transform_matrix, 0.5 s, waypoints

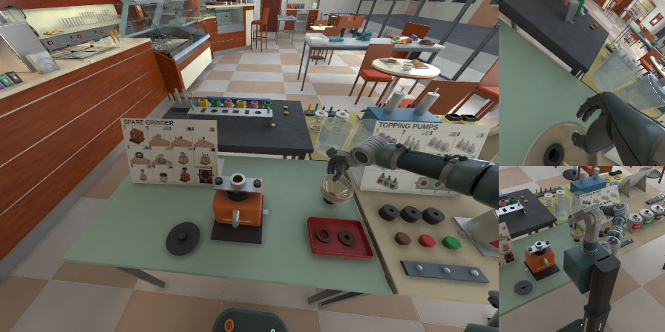R 626 -301 102, -12 1 -99, 99 1 -12, 28, tips 15 26 124, 23 69 125, 6 68 125, -10 40 66, -22 39 59. Base. Head 6 46. Camera 134 3 636, 69 7 -72, 10 -99 0
matrix: -0.012 0.992 -0.124 0.626 1.000 0.012 0.006 -0.301 0.007 -0.124 -0.992 0.102; gripper: 0.028; thumb: 0.015 0.026 0.124; index: 0.023 0.069 0.125; middle: 0.006 0.068 0.125; ring: -0.010 0.040 0.066; little: -0.022 0.039 0.059
base: 0.000 0.000 0.000
head: 0.100 0.801

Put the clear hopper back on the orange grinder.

matrix: -0.012 0.992 -0.124 0.626 1.000 0.012 0.005 -0.301 0.006 -0.124 -0.992 0.097; gripper: 0.023; thumb: 0.015 0.029 0.124; index: 0.023 0.066 0.125; middle: 0.006 0.064 0.125; little: -0.021 0.039 0.060
